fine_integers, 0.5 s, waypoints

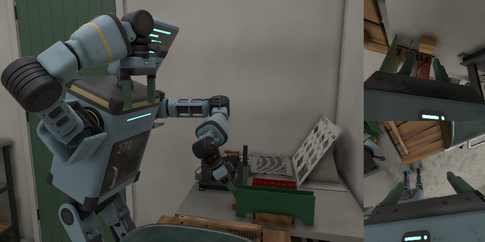R 325 -267 442, 0 0 -100, 0 -100 0, 110. L 521 69 67, 55 17 -82, -30 95 -1, 47. Base. Camera 772 -968 532, -41 90 -18, 91 41 -2
32542,-26654,44181,-31411,10,-52,11000,52080,6879,6681,-3828,25040,1114,4731,0,0,0

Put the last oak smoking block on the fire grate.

32520,-26638,44162,-31409,8,-50,11000,51957,6949,2866,-3877,25039,1198,4731,2,-4,-2
